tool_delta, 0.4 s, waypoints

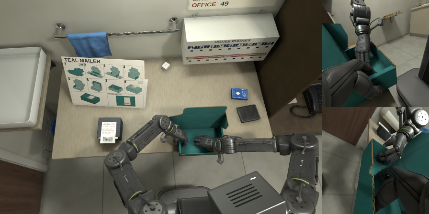R 221 1236 286, 4 100 -1, -89 3 45, 81, tips 13 -11 103, 18 89 104, 3 91 105, -11 90 102, -23 87 86. L 96 1215 293, 3 92 -40, -100 1 -5, 11, tips 14 -25 104, 18 -49 105, 4 -50 105, -14 -50 100, -27 -62 93. Base. Camera 2052, -1 92 39, 100 1 0

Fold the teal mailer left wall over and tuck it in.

R499495510506501501492t500500500i500500500m500479503r500500500l500502500 L490504523499500499489t500490498i499508498m500507497r501504499l502499500 B500500500
